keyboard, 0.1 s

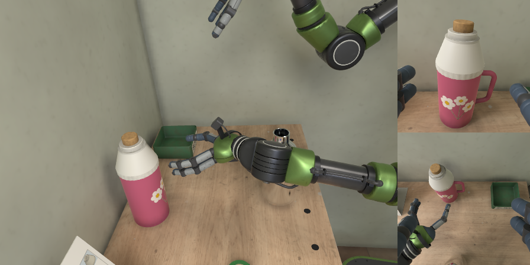R 25 169 733, -63 77 1, 3 1 100, 109, tips 0 -64 146, 12 62 147, -12 62 147. L -88 443 601, -95 21 25, 25 0 97, 109, tips 0 64 146, 12 -63 147, -12 -63 147. Camera 686, -6 54 84, 99 11 0

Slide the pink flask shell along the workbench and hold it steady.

R> a1 r8 s3 j1 L> x1
